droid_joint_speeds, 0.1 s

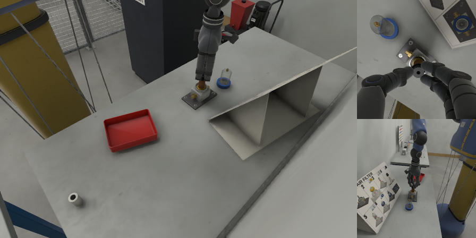R joints 107 -11 -134 95 -41 13 -94, 661 200 123, 0 0 -100, 32 -95 0, 13, tips 0 -17 176, 15 18 178, -15 19 178. Torso joints 900. Camera 854 -370 590, -28 56 -78, 87 49 4

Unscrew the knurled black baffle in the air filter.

[0.20, -0.18, -0.29, 0.07, 0.43, 0.09, -1.78, 1.00, 0.000, 0.000, 0.000, 0.000, 0.000, 0.000, 0.000, 0.000, 0.000, 0.000]
